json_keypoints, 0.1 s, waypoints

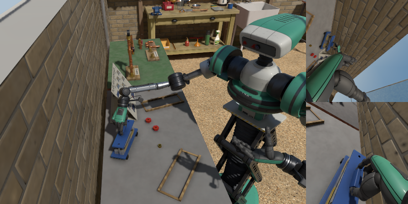R 574 -422 126, 0 1 -100, 80 60 0, 30, tips 12 17 124, 16 79 125, 6 45 63, -10 43 55, -22 42 51. L 394 209 448, 8 -64 77, -62 57 54, 96, tips 15 12 123, 21 -106 124, 4 -106 125, -13 -107 122, -28 -104 102. Base. Camera 1022 481 1028, -48 -66 -58, -80 60 -2
{"right": {"points": [574.8, -422.7, 245.9, 554.5, -436.9, 125.9, 594.0, -407.0, 125.9], "thumb": [11.7, 17.3, 124.0], "index": [16.3, 79.0, 125.4], "middle": [6.3, 44.7, 62.7], "ring": [-10.0, 43.3, 55.4], "little": [-21.9, 41.9, 50.9]}, "left": {"points": [384.3, 285.7, 356.0, 358.6, 242.4, 479.4, 430.3, 176.2, 416.6], "thumb": [15.0, 12.0, 123.1], "index": [21.1, -105.7, 124.2], "middle": [4.0, -106.2, 125.3], "ring": [-12.6, -106.9, 121.5], "little": [-28.1, -104.4, 102.2]}, "base": [0.0, 0.0, 0.000]}

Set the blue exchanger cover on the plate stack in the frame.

{"right": {"points": [575.1, -423.2, 247.0, 560.7, -433.0, 127.0, 588.3, -412.3, 127.0], "thumb": [20.9, 61.2, 108.1], "index": [21.7, 31.9, 106.4], "middle": [6.3, 44.7, 62.6], "ring": [-10.2, 43.6, 55.2], "little": [-21.5, 41.9, 50.8]}, "left": {"points": [385.1, 288.0, 357.3, 359.2, 243.1, 480.1, 430.8, 177.7, 416.5]}, "base": [0.1, 0.1, 0.000]}
